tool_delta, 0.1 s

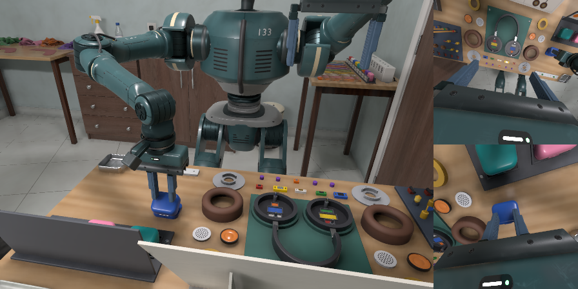R -116 406 524, 0 100 0, -98 0 22, 30. L 187 100 499, 0 100 0, -99 0 17, 110. Base. Camera 1268, 0 47 88, 100 -1 0

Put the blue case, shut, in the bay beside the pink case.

R489500512 L500500500
